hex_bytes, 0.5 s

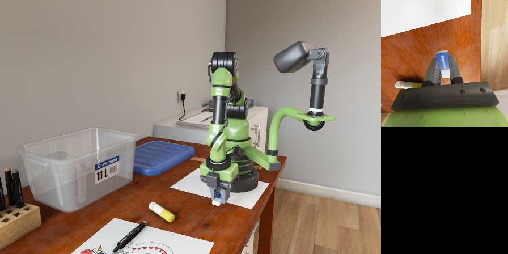R 88 384 753, 10 98 17, 85 0 -52, 21. Camera 448, 0 24 97, 100 0 0

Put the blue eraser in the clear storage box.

7F272A78382F7F1794D1E
